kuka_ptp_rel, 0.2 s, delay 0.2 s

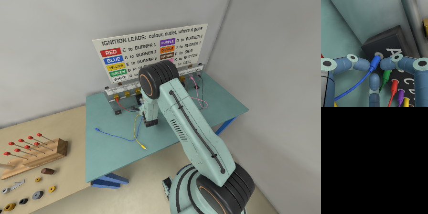R joints -15 49 118 17 -59 56, 603 106 888, 91 -1 -42, 21 -86 46, 20, tips 0 -17 132, 16 9 133, -16 9 132. Torso joints 301. Base. Camera 40 181 1547, 57 -24 -78, -38 -92 0

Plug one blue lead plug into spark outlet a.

GRIP(14.0)
SET_thumb({thumb_x 0.0, thumb_y 3.9, thumb_z 0.2})
SET_index({index_x -4.5, index_y -2.0, index_z -0.5})
SET_middle({middle_x 4.0, middle_y -2.0, middle_z 0.0})
